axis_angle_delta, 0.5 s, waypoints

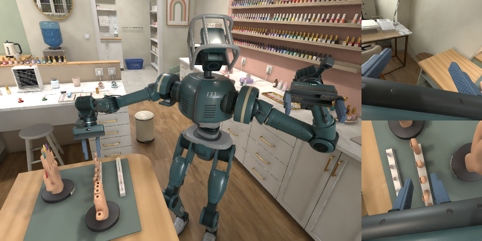R 531 -273 144, 29 31 -91, 73 -68 0, 34. L 378 423 444, 97 11 -23, 10 -99 -2, 110. Base. Camera 957 333 652, -79 -40 -46, -47 88 3

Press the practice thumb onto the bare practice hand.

right position: -0.4 0.2 -8.3; rotation: -0.05 0.24 0.97 0.5
base: 0.0 0.0 0.0
